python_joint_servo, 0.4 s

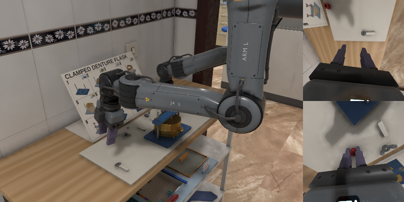R joints 16 -8 -10 54 15 -71 27, 487 -139 23, 0 -1 -100, 50 87 -1, 17. L joints -10 -2 13 105 -18 -80 79, 414 300 141, 24 0 -97, -94 26 -23, 46. Torso joints 697. Base. Camera -168 791 633, 56 -70 -44, -78 -62 -1
right.servo_j([0.280, -0.134, -0.172, 0.950, 0.264, -1.242, 0.476])
right.gripper.move(0.017)
left.servo_j([-0.182, -0.043, 0.232, 1.824, -0.309, -1.389, 1.387])
left.gripper.move(0.046)
torso.move(0.697)
base.move(0.000, 0.000, 0.000)

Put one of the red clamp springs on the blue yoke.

right.servo_j([0.154, -0.086, -0.300, 1.286, 0.361, -1.455, 0.474])
right.gripper.move(0.000)
left.servo_j([-0.079, 0.101, -0.015, 1.683, -0.293, -1.330, 1.354])
left.gripper.move(0.040)
